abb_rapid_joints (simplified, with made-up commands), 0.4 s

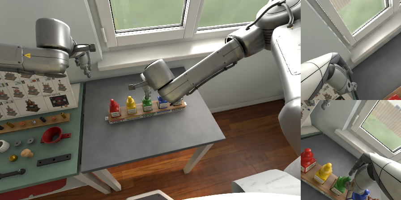R joints 85 52 -107 129 32 -71 115, 573 -103 146, 0 0 -100, 100 0 0, 10, tips 15 32 134, 16 70 136, 7 46 74, -11 45 66. L joints 94 57 -100 120 51 -61 95, 658 123 251, -1 -1 -100, -100 5 1, 13, tips 15 -30 134, 16 -71 135, 7 -47 80, -11 -43 71. Torso joints 714. Base. Head -13 51. Camera 131 -17 657, 61 -14 -78, -23 -97 0
T_ROB_R: MoveAbsJ [84.7,51.7,-107.5,129.1,31.5,-71.3,115.0], v10, fine, tool0;
T_ROB_R: g_MoveTo 10.0;
T_ROB_R: Set_thumb [15.4,31.8,134.4];
T_ROB_R: Set_index [16.3,69.5,135.6];
T_ROB_R: Set_middle [7.4,46.5,73.6];
T_ROB_R: Set_ring [-11.3,45.3,66.2];
T_ROB_L: MoveAbsJ [94.4,57.4,-100.3,119.8,51.3,-61.5,95.0], v10, fine, tool0;
T_ROB_L: g_MoveTo 13.1;
T_ROB_L: Set_thumb [15.1,-29.7,134.5];
T_ROB_L: Set_index [16.4,-71.2,135.3];
T_ROB_L: Set_middle [6.9,-46.8,79.9];
T_ROB_L: Set_ring [-10.7,-43.3,71.5];
Set_torso [714.2];
Set_base [0.0,0.0,0.0];
Set_head [-13.1,51.0];

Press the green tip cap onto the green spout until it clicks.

T_ROB_R: MoveAbsJ [86.0,52.5,-106.5,130.1,33.5,-71.7,114.2], v40, fine, tool0;
T_ROB_R: g_MoveTo 1.5;
T_ROB_R: Set_thumb [16.5,38.0,134.5];
T_ROB_R: Set_index [17.3,63.6,135.6];
T_ROB_R: Set_middle [6.4,47.5,80.6];
T_ROB_R: Set_ring [-10.3,43.3,71.2];
T_ROB_L: g_MoveTo 12.9;
T_ROB_L: Set_thumb [14.8,-29.8,134.5];
T_ROB_L: Set_index [16.2,-71.0,135.5];
T_ROB_L: Set_middle [6.8,-46.8,79.8];
T_ROB_L: Set_ring [-10.7,-43.6,71.3];
